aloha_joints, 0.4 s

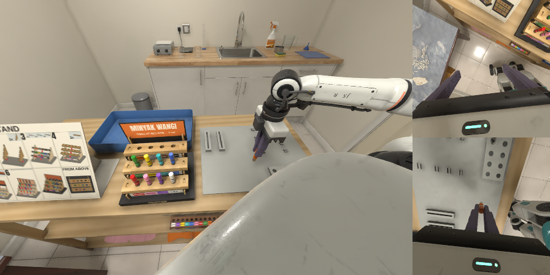R joints 76 100 -78 132 -90 87 -23, 282 -406 149, 0 -1 -100, -83 55 -1, 15. L joints 115 67 -87 110 -71 111 -133, 380 330 324, 0 0 -100, 0 -100 0, 128. Torso joints 386. Base. Head -37 45. Camera 135 -49 557, 56 -43 -71, -60 -80 0
[2.012, 1.172, -1.522, 1.919, -1.238, 1.934, -2.328, 1.00, 1.323, 1.737, -1.356, 2.309, -1.568, 1.525, -0.409, 0.11, 0.386, 0.000, 0.000, 0.000, -0.647, 0.786]

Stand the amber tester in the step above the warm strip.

[2.011, 1.173, -1.520, 1.918, -1.238, 1.934, -2.328, 1.00, 1.408, 1.351, -1.287, 2.210, -1.528, 1.697, -0.136, 0.00, 0.386, 0.000, 0.000, 0.000, -0.646, 0.786]
